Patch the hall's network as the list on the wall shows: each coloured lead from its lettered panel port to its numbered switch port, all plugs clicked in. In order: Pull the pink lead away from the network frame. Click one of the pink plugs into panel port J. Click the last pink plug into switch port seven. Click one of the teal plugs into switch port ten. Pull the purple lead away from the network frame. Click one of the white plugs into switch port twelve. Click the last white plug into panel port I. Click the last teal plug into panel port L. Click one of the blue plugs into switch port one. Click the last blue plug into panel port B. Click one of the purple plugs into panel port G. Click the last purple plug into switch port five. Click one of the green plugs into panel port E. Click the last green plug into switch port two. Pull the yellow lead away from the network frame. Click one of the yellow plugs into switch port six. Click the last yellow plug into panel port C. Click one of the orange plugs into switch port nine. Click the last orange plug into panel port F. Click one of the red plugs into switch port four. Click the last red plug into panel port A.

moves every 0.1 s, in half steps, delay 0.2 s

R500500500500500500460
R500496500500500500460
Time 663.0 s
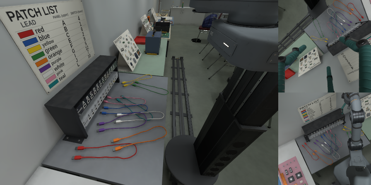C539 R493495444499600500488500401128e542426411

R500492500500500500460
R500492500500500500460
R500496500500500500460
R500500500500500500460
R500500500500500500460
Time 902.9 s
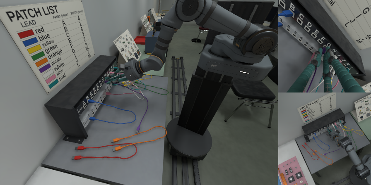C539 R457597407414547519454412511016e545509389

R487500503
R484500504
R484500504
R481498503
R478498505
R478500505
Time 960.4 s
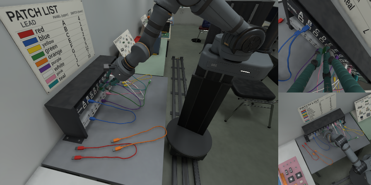C539 R453597391431571514431429517016e538497381

hold
R493498502
R489498503
R487500503
R484500504
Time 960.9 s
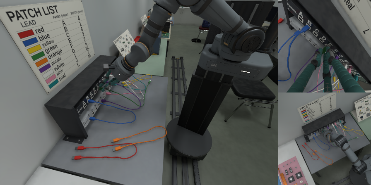C539 R453597391431571514431429517016e538497381

R484498504
R480498505
R478500507
R476498506
R473498508
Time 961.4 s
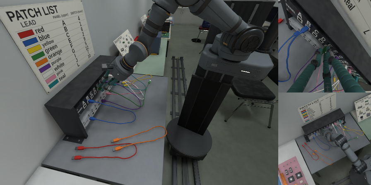C539 R452598391432572514430430517016e537497381

R473498508
R475500508
R478502507
R475502508
R473502508
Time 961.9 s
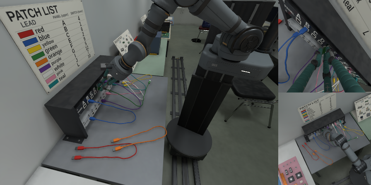C539 R451597391431571514431430517016e536498381

R471502509
R467502508
R465502510
R494506500500500500500
R495504503501500502500
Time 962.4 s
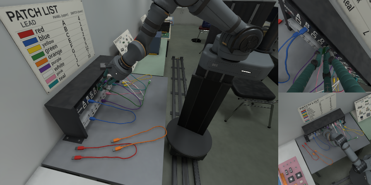C539 R450597391432572514430430517016e535498381

hold
hold
hold
hold
hold
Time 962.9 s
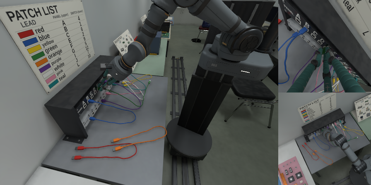C539 R450597391431571514431430517016e537498381

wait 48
R498502500
hold
hold
hold
R500500500
hold
hold
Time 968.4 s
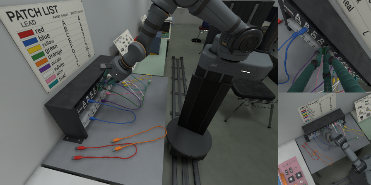C539 R450597391431571514431429517016e537498381

hold
hold
R500500500500500500510
R500500500500500500506
hold
R498500500
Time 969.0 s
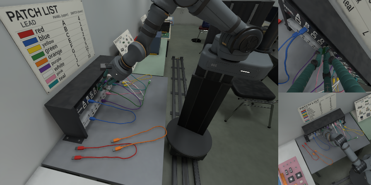C539 R450597391431571514431430517021e537498381

R511496499
R533490494500500502500
R561482488
R585474482
R597474483502502500503
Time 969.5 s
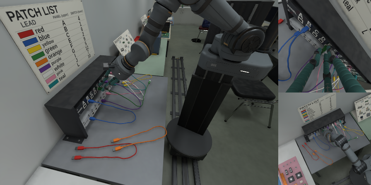C539 R457595390430570514432429517023e542494380

R600480486502506500500
R593492501502514499500
R576506519502522499500
R556516539504530499500
R541520551504536499500
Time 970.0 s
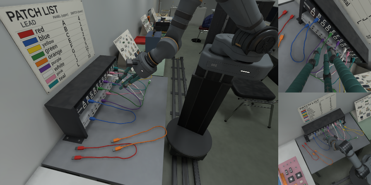C539 R482591389431569520434428522026e558486375

R533522558504538499500
R532522560504540501500
R531522559506540501500
R531520559506538501500
R531522559504540499500
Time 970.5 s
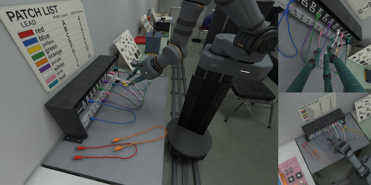C539 R491596403441568544445427540026e555491373

R529520559504540501500
R529520557506538501500
R531520557504538501500
R531520557504538501500
R531520557504538501500
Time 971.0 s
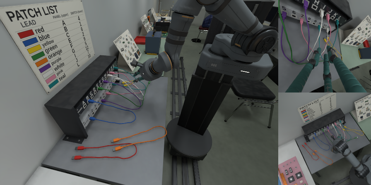C539 R499602419460566564463425554026e547497373

R531520555504538501500
R531520555504538501500
R531520555504538501500
R530520555504536501500
R530520555504536501500
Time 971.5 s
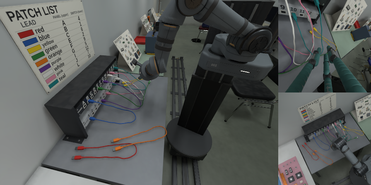C539 R508607434485563576485422561026e538505379

R531518555504538501500
R531518555504538501500
R531520555504536501500
R529520549504532501500
R525516539504528501500
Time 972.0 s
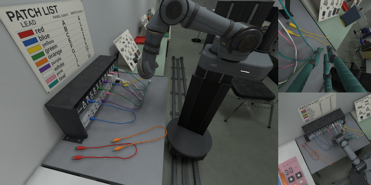C539 R516612449511560579507420560026e529513389

R513522532501522502500
R492536523501512502500
R477552517502506500500
R467562510
R471550507
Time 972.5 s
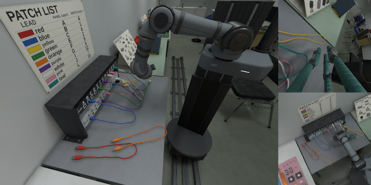C539 R517621457525559577518419556026e521523396

R485524502
hold
hold
hold
hold
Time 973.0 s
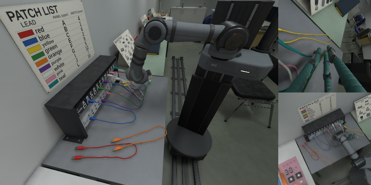C539 R513628458525559577518419556026e519531397

R516508502498500500500
R534518504
R540528504498500501500
R532530502498500501500
R520532501498500500500
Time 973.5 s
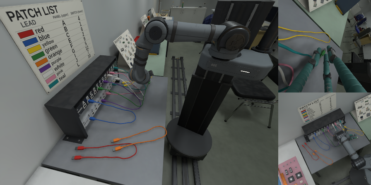C539 R517630458524559577518420557026e520531398

R508528502498500500492
R502520500
R500510500
hold
hold
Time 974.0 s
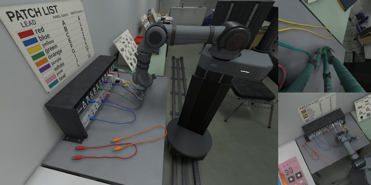C539 R521637459524561576518420558019e520536400

R500500500500500500482
hold
hold
hold
hold
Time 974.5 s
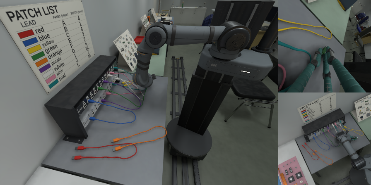C539 R521637459524561576518420558017e520536400

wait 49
R502500499
hold
hold
hold
hold
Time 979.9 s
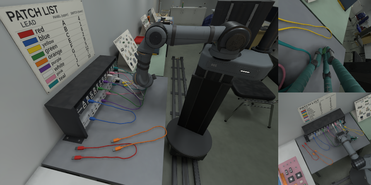C539 R522637459524561576518420558016e520536400

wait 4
R502472499
R507442498
R509422496500498500500
R510418492
R501438482502494499500
R489464470502486499500
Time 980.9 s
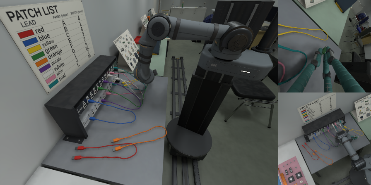C539 R523627458523561576518421559016e523525399

R477482451502478499500
R469486434500470498500
R466486423500464498500
R462486420500462500500
R463486418500462500500
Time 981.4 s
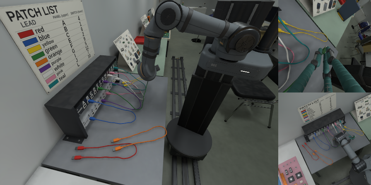C539 R518616446508560579505420560016e530515384

R463486418500462500500
R463486418500462500500
R463486418500462500500
R463486418500462500500
R463486418498462500500
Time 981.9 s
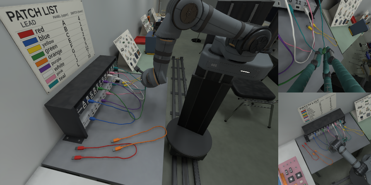C539 R508612423479560577484420558016e539510367

R463486417498462500500
R463486417500462500500
R463486417500462500500
R463486418500462500500
R463486417498460500500
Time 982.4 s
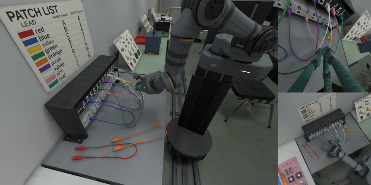C539 R499609403456560567466420550016e546507358

R463486417498460501500
R465486417500462502500
R465486417500462500500
R464486415500460500500
R462488414498460500500
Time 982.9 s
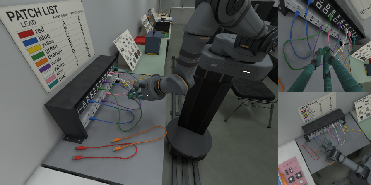C539 R489605381435560547451420535016e552504352

R460496420498464500500
R455508433498466500500
R444526459498476500500
R437540486498486500500
R432546508500492500500
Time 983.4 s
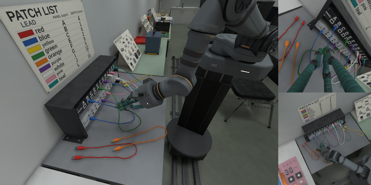C539 R479603359424560523442420516016e553503350

R433544520
R433540529498498501500
R437538530
R445532530
R456524526
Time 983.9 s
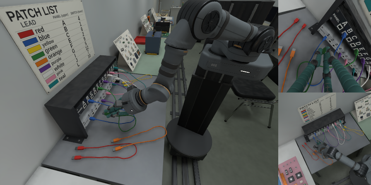C539 R460616360422560518441420512016e538518356

R473514516
hold
hold
hold
hold
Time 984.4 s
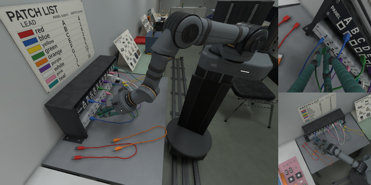C539 R452620364422560517441420512016e534522359

R500500502
R500500502
R500500502
hold
hold
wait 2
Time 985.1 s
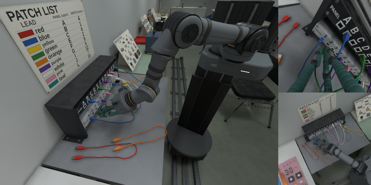C539 R452620365422560517441420513016e534522360

R489500501500496498500
R479500503501492496500
R479498503501492496500
R487498501
R492498500
R491500502
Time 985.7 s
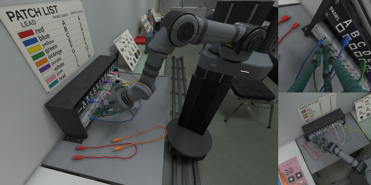C539 R448620365423562514439422509016e531521362

hold
hold
hold
R491500502
R487500503
R483500504
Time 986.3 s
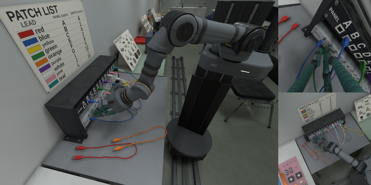C539 R448620365423562514439422509016e531522362

R478498505
R476498506
R478500505
R480498505
R478498505
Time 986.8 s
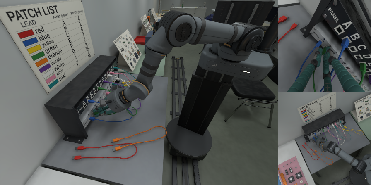C539 R446620366423563514438422509016e530522363

R476498506
R474498506
R476498506
R476498504
R474498506
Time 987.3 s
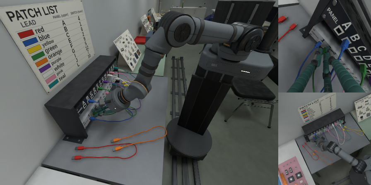C539 R445620366423563514438422509016e529522363

R472498505
R469498507
R467498508
R465498508
R463500509
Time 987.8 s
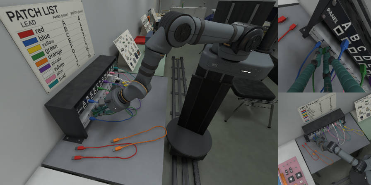C539 R445620366424563514438422510016e529523363

R494506500500500500500
hold
hold
hold
hold
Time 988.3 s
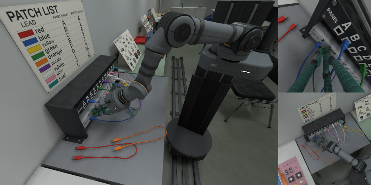C539 R445620366423562514438422510016e529522363

hold
R498502500500500500500
hold
hold
hold
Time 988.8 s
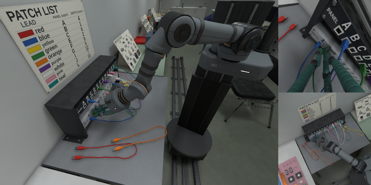C539 R445620366423562515439422510016e529522363

R500500500500500500500
hold
hold
hold
R500500500500500500510
R500500500500500500507
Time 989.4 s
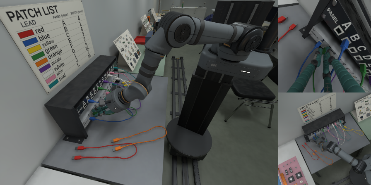C539 R445620366423562515439422510016e530522363

hold
hold
hold
R511488497499498498500
R529472493
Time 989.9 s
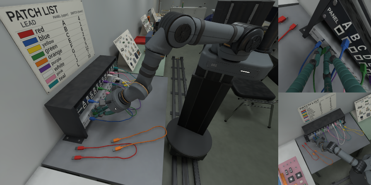C539 R446620366423562515439422510022e530522363

R554456491500500498500
R571442487
R581434483
R582434486
R582436487
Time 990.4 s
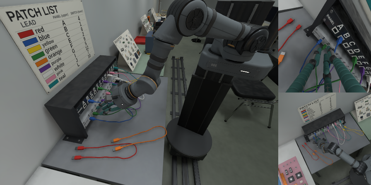C539 R458609363423563514438422509023e541507360

R582436487
R574444492
R564456502500500498496
R544480523
R526502544500498498500
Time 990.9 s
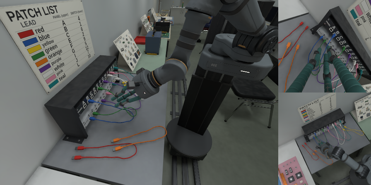C539 R479593360423563513438422509023e558491359

R522520567500496498500
R526526585500494498500
R528530594500492498500
R529530598499490496500
R529530596499490496500
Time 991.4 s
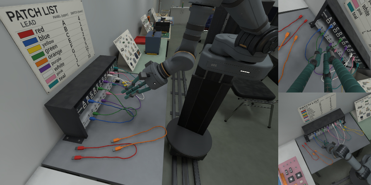C539 R486594374424564511436423507019e557490369

R529530596499492498500
R529530596499492498500
R529530596499492498500
R529530598499492496500
R527530598499490498500
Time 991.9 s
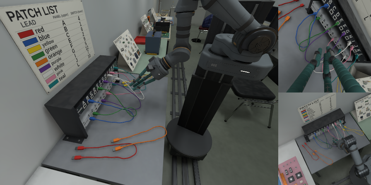C539 R495603402425566504434425501019e551496403

R529530598500490498500
R529530598500490498500
R529530598499492496500
R529528598499492496500
R529526598499490498500
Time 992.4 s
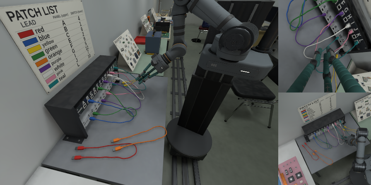C539 R502611429426568498433426495019e556503436

R529526598499490498500e548524564
R529524598500492498500
R531520597501492496500
R529516600501490496500
R528514602500490498500
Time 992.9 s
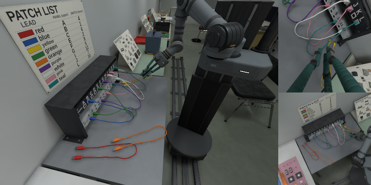C539 R510618456428569491432428490019e566509457

R531516598499492498500
R532520593499492498500
R522530569500494498500
R512540542
R504530516502498499500e502530507
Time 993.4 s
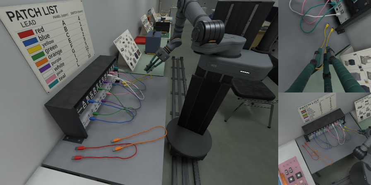C539 R518623482431571485431429485019e571515477

R501512504
hold
hold
R503522503500502500500
R509542504500502502500
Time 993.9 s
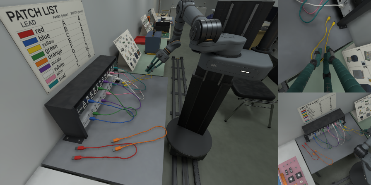C539 R519628485432571484431430484019e571520478

R512544503
R516532500502496500500
R534518494502488500500
R554506491500480500500
R566500490500476500500
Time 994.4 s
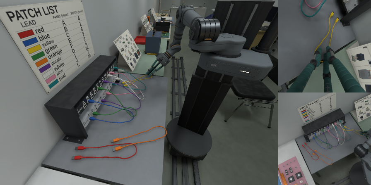C539 R522637486431571483432429482019e575528482

R568500490500474500500
R569500488499472498500e536506519
R569500488499472498500
R567500488500472498500
R565500487500472500500
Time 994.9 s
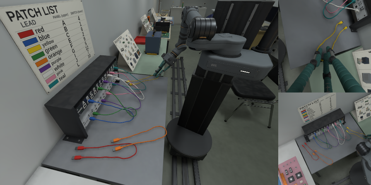C539 R540637483437570468438429467019e586529489

R565502489500472500500
R563502489499472498500
R562500491499472498500
R562500491500474498500
R562502491500474500500
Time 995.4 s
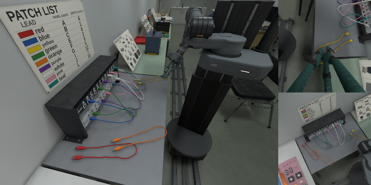C539 R557637480447570453448429453019e593531494

R561504488500474500500
R560514492500478498500
R558522492500480498500
R558526492500482500500
R555526493500484500500
